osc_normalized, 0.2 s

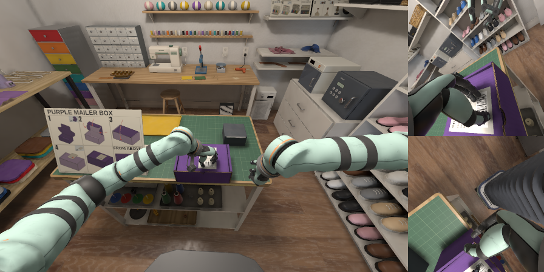R 400 -149 172, 82 15 -55, -56 4 -83, 7, tips 13 25 105, 13 54 106, 5 36 62. L 460 6 102, 4 0 -100, -52 85 -2, 30, tips 13 -18 105, 18 -61 105, 4 -61 105. Base. Head 3 41. Camera 102 4 601, 72 4 -69, 5 -100 0

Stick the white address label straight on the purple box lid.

[0.005, -0.001, -0.002, 0.000, 0.000, 0.000, 0.80, 0.000, 0.000, 0.000, 0.000, 0.000, 0.000, 0.000, 0.000, 0.000, 0.000, -0.005, 0.107, 0.000, 0.000, 0.000, 0.23, 0.000, 0.000, 0.000, 0.000, 0.000, 0.000, 0.000, 0.000, 0.000, 0.000, 0.000, 0.000, 0.000, 0.000]
